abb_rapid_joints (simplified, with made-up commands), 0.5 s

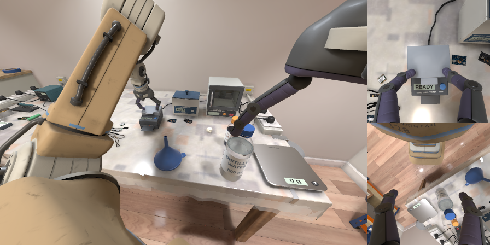R joints 157 -19 -128 53 70 103 -147, 280 42 297, 0 0 -100, 0 100 0, 126, tips 0 -74 146, 0 74 147. L joints 142 8 112 101 44 18 -74, 386 614 98, 28 26 -92, 67 -74 0, 56, tips 0 37 146, 0 -36 146. Torso joints 298. Camera 109 63 422, 57 59 -58, 72 -70 0
T_ROB_R: MoveAbsJ [156.9,-18.8,-128.2,53.1,70.3,103.2,-147.0], v10, fine, tool0;
T_ROB_R: g_MoveTo 126.1;
T_ROB_R: Set_thumb [0.0,-74.4,146.1];
T_ROB_R: Set_index [0.0,73.6,146.7];
T_ROB_L: MoveAbsJ [142.4,7.7,112.2,100.8,44.1,17.7,-74.5], v10, fine, tool0;
T_ROB_L: g_MoveTo 56.2;
T_ROB_L: Set_thumb [0.0,36.8,145.6];
T_ROB_L: Set_index [0.0,-36.0,145.7];
Set_torso [297.5];

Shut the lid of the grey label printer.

T_ROB_R: MoveAbsJ [157.0,-18.7,-128.0,53.1,70.1,103.4,-147.1], v10, fine, tool0;
T_ROB_L: MoveAbsJ [142.8,7.7,112.0,100.3,44.6,18.8,-74.1], v10, fine, tool0;
T_ROB_L: g_MoveTo 65.0;
T_ROB_L: Set_thumb [0.0,42.7,146.7];
T_ROB_L: Set_index [0.0,-42.9,148.1];
